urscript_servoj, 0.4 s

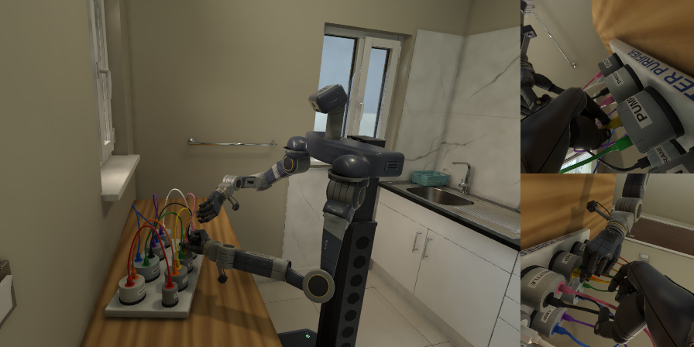R joints 67 57 -92 112 63 -32 -77, 529 -112 1012, 88 8 -47, -9 100 0, 15, tips 17 26 106, 17 69 108, 6 44 74, -10 40 66, -21 39 60. L joints 37 35 -74 79 106 -30 -159, 582 -36 940, 90 -41 -18, 42 91 1, 0, tips 6 -44 123, 16 -56 127, 7 -45 63, -10 -43 56, -22 -42 51. Torso joints 601. Base. Camera 598 986 1504, -27 -93 -26, -96 27 6
servoj([1.1613, 0.9988, -1.6036, 1.9487, 1.1042, -0.5591, -1.3484]) # right
rq_move(215) # right
set_thumb([0.017, 0.026, 0.106]) # right
set_index([0.017, 0.069, 0.108]) # right
set_middle([0.006, 0.044, 0.074]) # right
set_ring([-0.010, 0.040, 0.066]) # right
set_little([-0.021, 0.039, 0.060]) # right
servoj([0.6480, 0.6186, -1.2874, 1.3798, 1.8531, -0.5209, -2.7702]) # left
rq_move(255) # left
set_thumb([0.006, -0.044, 0.123]) # left
set_index([0.016, -0.056, 0.127]) # left
set_middle([0.007, -0.045, 0.063]) # left
set_ring([-0.010, -0.043, 0.056]) # left
set_little([-0.022, -0.042, 0.051]) # left
set_torso([0.601])
set_base([0.000, 0.000, 0.0000])

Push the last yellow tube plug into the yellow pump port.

servoj([1.1516, 1.0009, -1.5958, 1.9467, 1.1004, -0.5655, -1.3397]) # right
set_thumb([0.017, 0.025, 0.107]) # right
set_index([0.017, 0.068, 0.107]) # right
set_middle([0.006, 0.043, 0.074]) # right
set_ring([-0.010, 0.041, 0.065]) # right
servoj([0.6578, 0.6122, -1.2929, 1.3548, 1.8444, -0.5331, -2.7780]) # left
set_thumb([0.017, -0.065, 0.114]) # left
set_index([0.022, -0.025, 0.113]) # left
set_ring([-0.011, -0.043, 0.056]) # left
set_little([-0.021, -0.041, 0.051]) # left
set_torso([0.600])
set_base([0.000, 0.000, 0.0006])
